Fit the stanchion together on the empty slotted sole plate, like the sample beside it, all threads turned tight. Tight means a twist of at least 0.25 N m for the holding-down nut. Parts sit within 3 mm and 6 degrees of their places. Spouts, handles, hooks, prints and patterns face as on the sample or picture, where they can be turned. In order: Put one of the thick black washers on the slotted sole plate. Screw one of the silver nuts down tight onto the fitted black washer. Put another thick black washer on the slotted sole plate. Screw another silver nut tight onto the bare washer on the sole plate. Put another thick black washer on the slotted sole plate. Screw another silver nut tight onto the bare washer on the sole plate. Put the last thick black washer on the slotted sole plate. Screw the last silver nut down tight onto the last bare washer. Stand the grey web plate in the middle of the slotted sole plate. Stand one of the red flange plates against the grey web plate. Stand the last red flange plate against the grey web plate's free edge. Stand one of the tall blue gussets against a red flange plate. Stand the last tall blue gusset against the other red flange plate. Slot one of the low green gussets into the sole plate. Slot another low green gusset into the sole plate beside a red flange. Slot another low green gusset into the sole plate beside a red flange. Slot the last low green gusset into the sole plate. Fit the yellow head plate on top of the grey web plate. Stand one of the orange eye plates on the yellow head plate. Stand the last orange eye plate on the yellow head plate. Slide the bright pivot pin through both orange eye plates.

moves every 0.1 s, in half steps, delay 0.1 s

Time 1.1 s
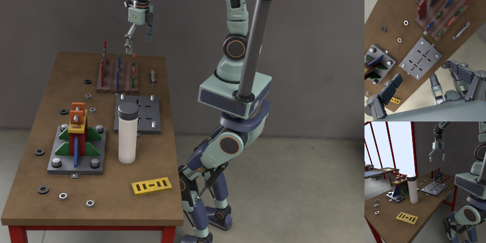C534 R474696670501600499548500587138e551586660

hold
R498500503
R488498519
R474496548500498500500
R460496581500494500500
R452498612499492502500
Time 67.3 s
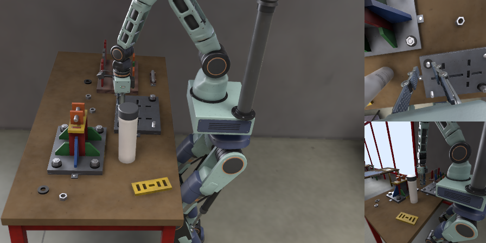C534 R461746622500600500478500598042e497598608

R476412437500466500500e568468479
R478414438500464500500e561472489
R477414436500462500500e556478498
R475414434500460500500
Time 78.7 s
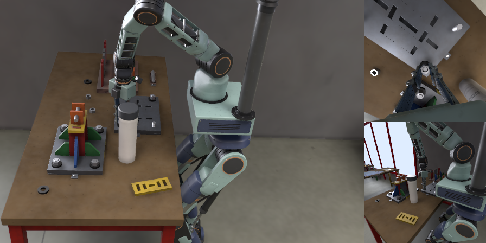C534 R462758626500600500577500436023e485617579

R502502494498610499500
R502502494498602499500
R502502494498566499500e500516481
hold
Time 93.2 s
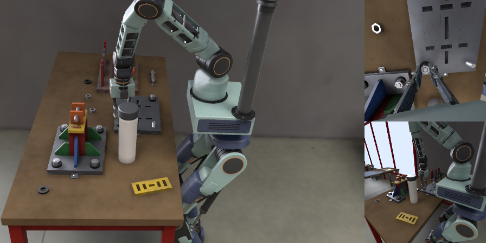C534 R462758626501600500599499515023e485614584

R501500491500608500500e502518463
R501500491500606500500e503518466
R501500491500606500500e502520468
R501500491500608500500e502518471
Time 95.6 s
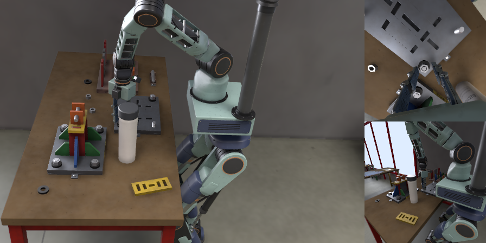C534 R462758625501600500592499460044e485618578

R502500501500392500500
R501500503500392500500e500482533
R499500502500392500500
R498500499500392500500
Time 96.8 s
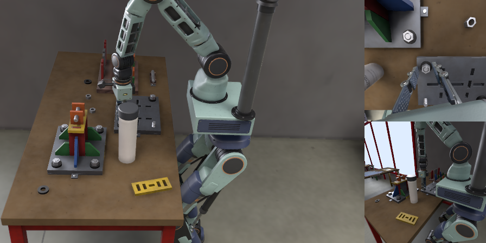C534 R462758625501600500457500590044e487607602

R502500501500394500500
R500500500500394500500
R500500500500394500500e502496530
R499500502500394500500
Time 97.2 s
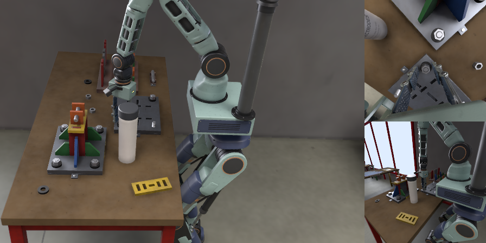C534 R462758625500600500405500531044e488605611

R500500500500394500500
R500500500500394500500
R500500500500418500500
R500500500500460500500
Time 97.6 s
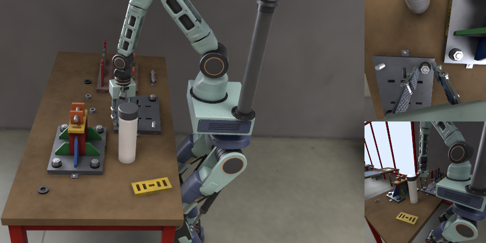C534 R462758625500600500411500455044e488604617

hold
hold
R500500500500502500469
hold
hold
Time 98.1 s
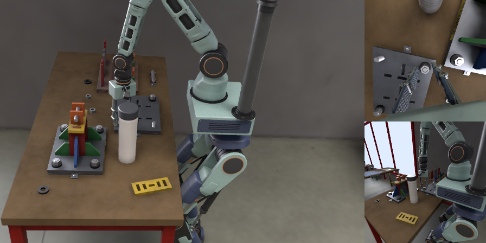C534 R462758625500600500415500447044e489604619

hold
hold
hold
hold
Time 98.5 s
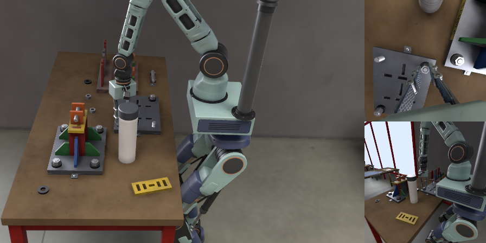C534 R462758625500600500415500447023e488604619

hold
R498498499500524500500
R498500499500566500500
R498500499500598500500e495502466
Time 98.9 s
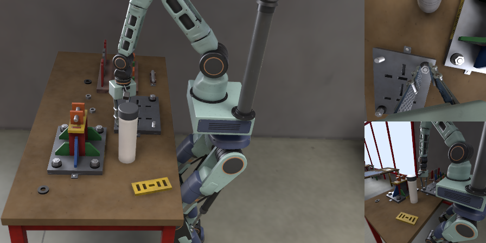C534 R462758625500600500412500453023e488604618

R498500499500606500500
R500500500500608500500
R501500498500606500500
R501500498500608500500e496504462
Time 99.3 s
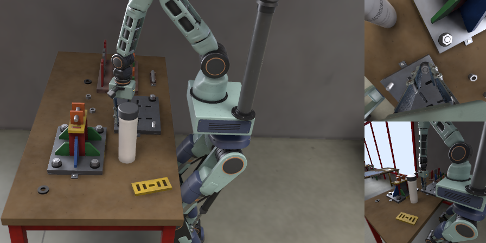C534 R462758625501600500404500526023e487605612

R501500498500608500500
R501500498500608500500
R502500497500608500500e496508457
R502498497500606500500
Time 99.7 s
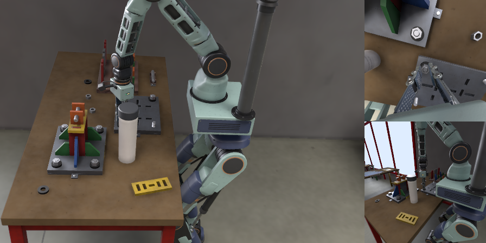C534 R462758625501600500453500588023e486607604

R503498495500606500500e497512456
R503498495500606500500
R503498495500606500500
R503498495500606500500e500516455
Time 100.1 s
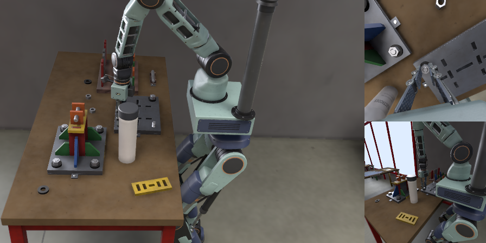C534 R461758626501600500530500595023e485609595

R504498493500608500500
R503498492500608500500
R503498492500606500500e499518457
R503498492500606500500e501520458
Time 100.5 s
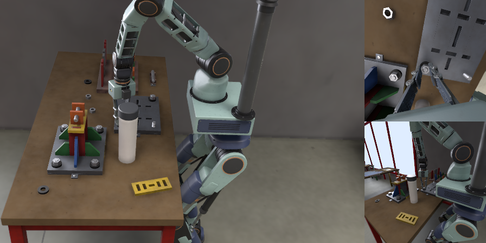C534 R462758626501600500590499543023e485613587

R503498492500608500500e501520461
R501498491500608500500
R501498491500606500500
R501498491500606500500
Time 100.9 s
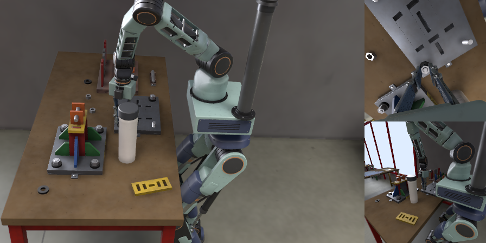C534 R462758626500600500594500465023e484618579

R501498491500606500500e504520467
R501498491500606500500e504522467
R498498492500608500500e504518472
R498498492498584499500
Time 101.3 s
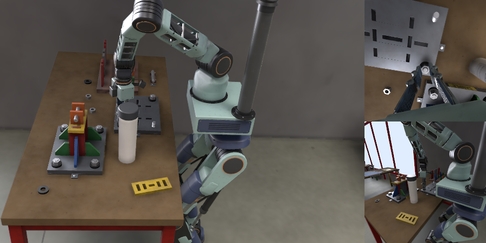C534 R462758626500600500541500409023e484622573

R500498493498544499500
hold
R502500494500510500500
hold
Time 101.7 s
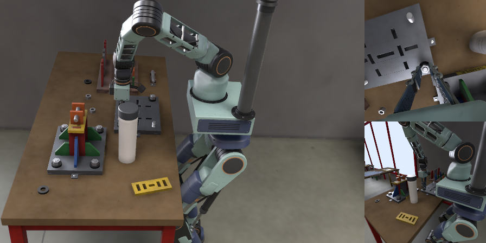C534 R462758626500600500507500400024e484623571

hold
R502498494498506499513
hold
hold
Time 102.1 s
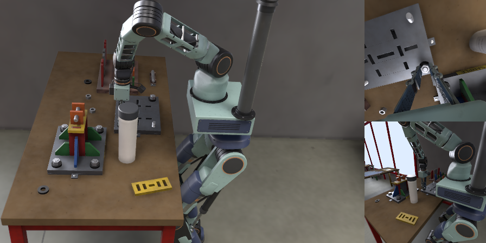C534 R462758626500600500506500400025e484623571

R503500499500504500500
R504492500
R503472499
R493450488500496500517
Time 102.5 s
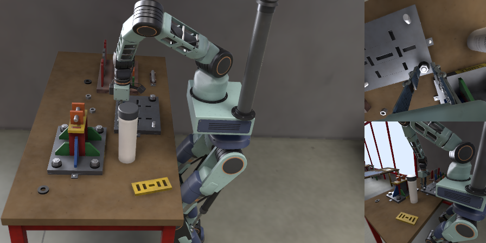C534 R462758625500600500504500400037e485623570

R483434470500490500500e554464475
R474424455500480500500e565464468
R471420446501472498500
R467418441501468498500
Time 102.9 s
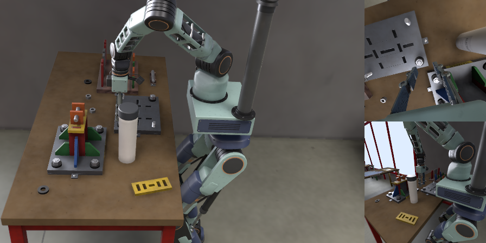C534 R459744619500600500511500401055e496615566

R465418440500466500500
R465420440498464499500
R463420439498462499500
R463424436500458500500
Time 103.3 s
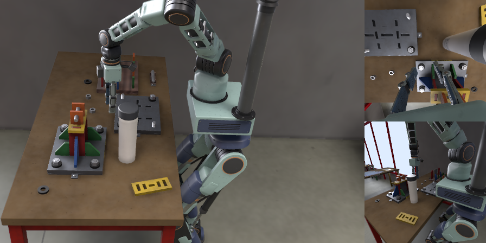C534 R451726607500600500535500406054e510608563

R460426432500454500500
R458436428501452498500
R452448419500448500500e506502494
R449466413500444500500
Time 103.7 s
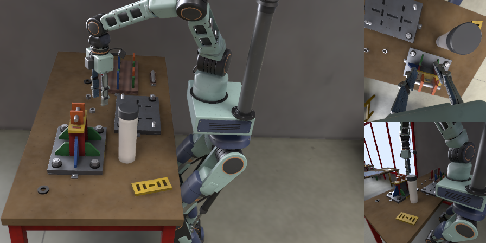C534 R443711592500600500564500423054e517604564

R447484409500442500500
R448506410498446499500
R448524410497448501500
R451542417499452502500
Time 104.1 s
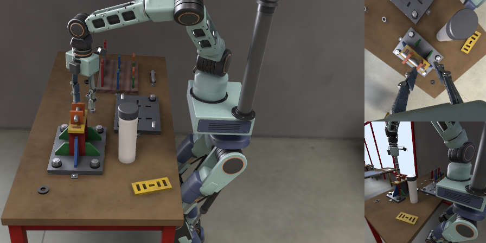C534 R432707573501600501590500456054e513608561

R454558423499456502500
R458568428497460501500
R461574435497462501500
R463578436499466502500e460562474
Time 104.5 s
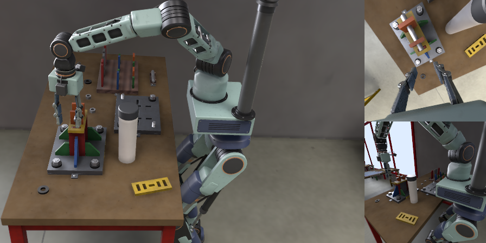C534 R422718556501600501599499488054e504618556

R463580436499474502500e461568475
R463582436498478503500e461572480
R461582439498478503500
R463580439497478501500
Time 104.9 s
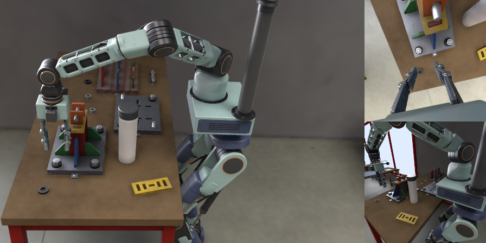C534 R414735542501600501600499510054e495633551

R463580439497482501500
R465576444499488502500
R471568453499492502500
R481552467
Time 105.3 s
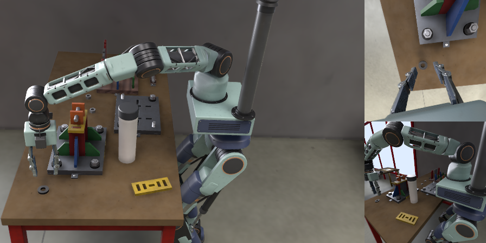C534 R406752529501600501597499523054e485651550

R487534482
R494520494498500503500
hold
hold
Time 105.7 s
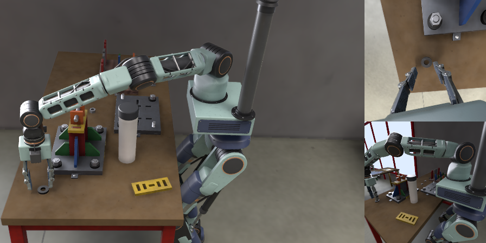C534 R404760524501600500597499525054e482661551

hold
R498500499
hold
hold
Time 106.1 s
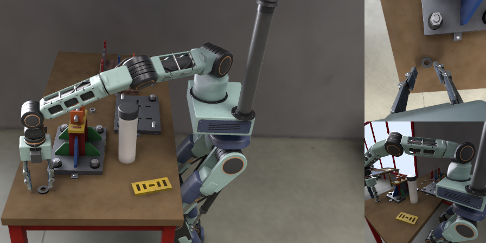C534 R403760524500600500597500525054e482660551

hold
R505510510
R511522519
R509528515
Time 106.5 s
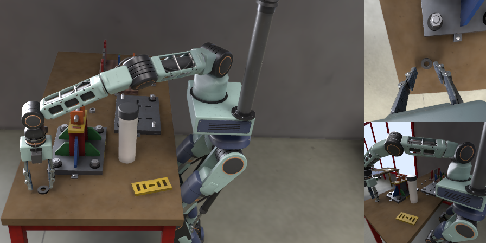C534 R404762526500600500597500525054e482660551

R504526505
R500520500
R498510499
hold
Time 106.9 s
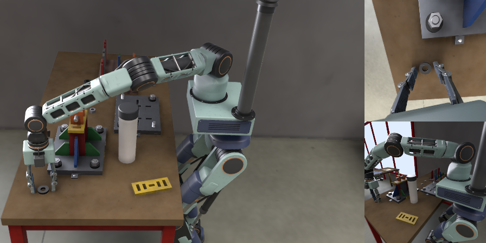C534 R405767527500600500597500525054e482661551

hold
R500500500500500500473
hold
hold
hold
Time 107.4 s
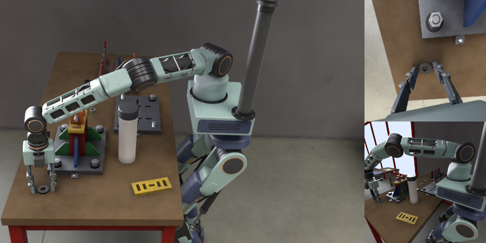C534 R405767527500600500597500525045e482662551

hold
hold
hold
hold
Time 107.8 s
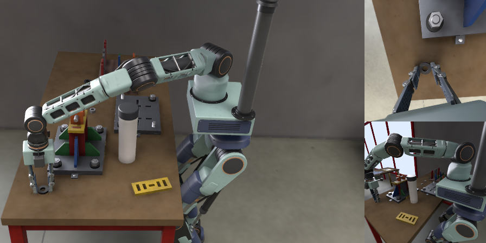C534 R405767527500600500597500525036e482662551

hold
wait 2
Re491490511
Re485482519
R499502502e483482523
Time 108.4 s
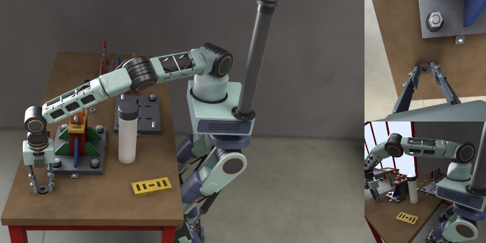C534 R405767527500600500597500525036e481661552

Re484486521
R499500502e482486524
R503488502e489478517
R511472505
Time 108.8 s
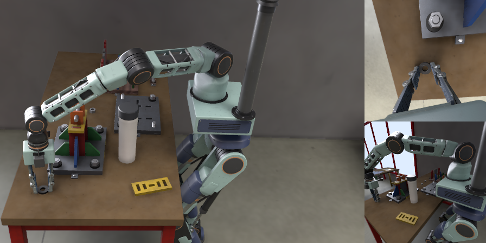C534 R405767527500600500597500525036e478657556

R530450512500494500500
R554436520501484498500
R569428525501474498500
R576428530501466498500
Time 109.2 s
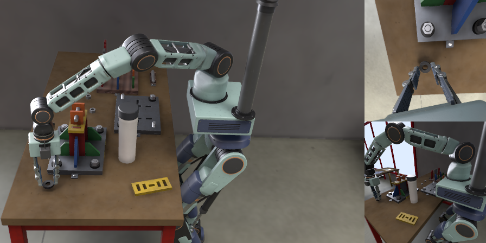C534 R411758530500600500595500530038e482643557

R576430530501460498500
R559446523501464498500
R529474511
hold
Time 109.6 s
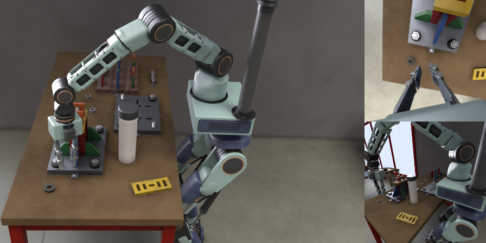C534 R426743535499600499584501554027e493622562

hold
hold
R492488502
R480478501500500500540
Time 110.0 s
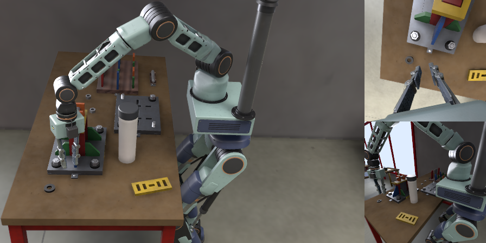C534 R427743536500600500583500556027e493621562

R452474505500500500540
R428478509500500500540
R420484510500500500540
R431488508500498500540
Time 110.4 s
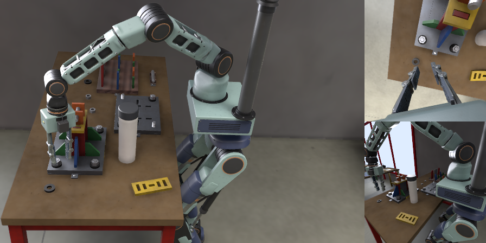C534 R418738536500600500583500556046e489624564

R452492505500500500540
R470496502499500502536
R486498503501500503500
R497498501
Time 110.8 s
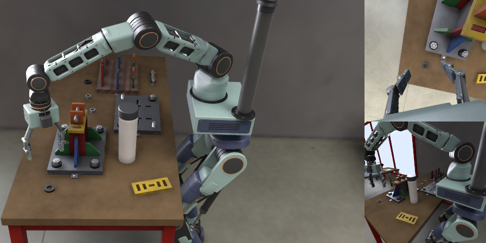C534 R406736538501600500583500556102e482631565

hold
hold
hold
R503518492500490500460
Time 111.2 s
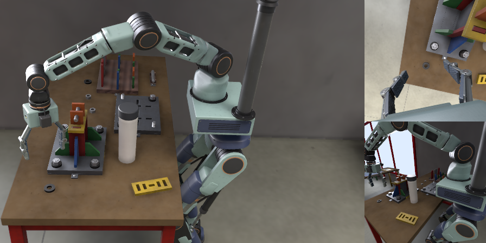C534 R406736538500600500583500556110e482631565

R507536485500474500460
R507550481500452500460
R510552480500432500460
R511556479500422500468
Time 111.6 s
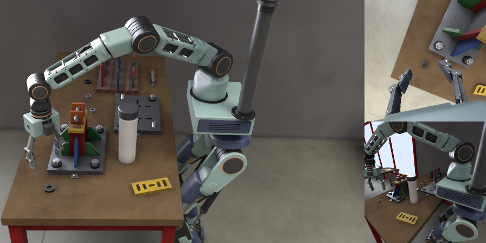C534 R407744535500600500565500576079e481634564

R510556478500426500500
R508556479500440500500
R509552482500458500500
R508538488500478500500
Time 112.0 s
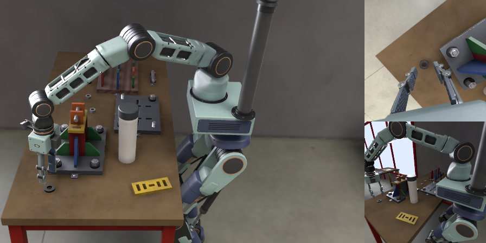C534 R410756530500600500521500598054e478641564

R503524495
R498510499
R500504500
hold
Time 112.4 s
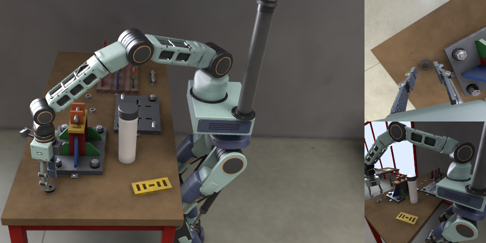C534 R410760529500600500515500599054e477644563

hold
hold
R499512502
R499522502
R499528502
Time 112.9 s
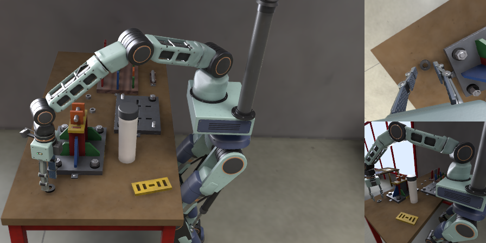C534 R410761529500600500515500599054e477645563

R499524502
R500518500
R500510500
hold
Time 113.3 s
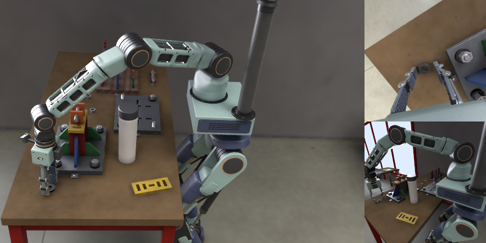C534 R410766529500600500515500599054e476648563

R500500500
R500500500500498500474
hold
hold
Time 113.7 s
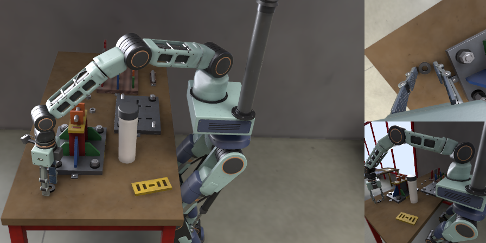C534 R410767529500600500515500599049e475648563

hold
hold
hold
hold
